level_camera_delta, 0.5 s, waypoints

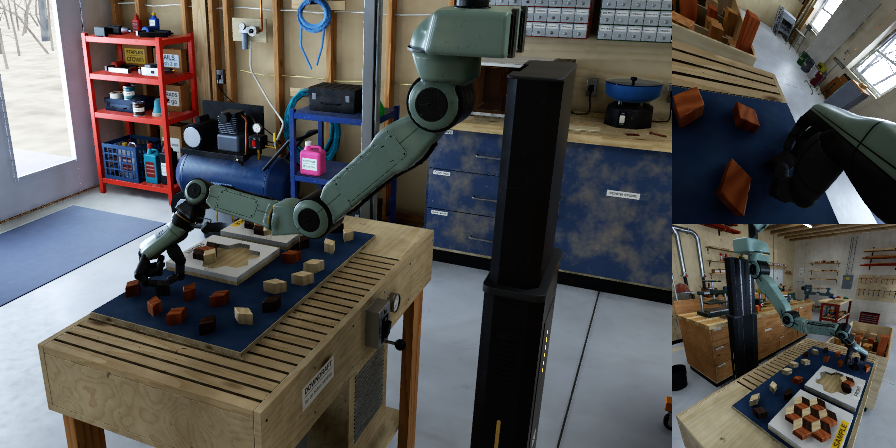R -449 788 1622, 0 100 0, -93 0 -37, 13, tips 22 33 129, 24 78 131, 8 52 89, -13 48 80. Base. Camera 827, 0 36 93, 100 0 0

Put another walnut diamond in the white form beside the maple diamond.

R500500500500500500487t500506498i501493497m500500494r500500494 B500500500
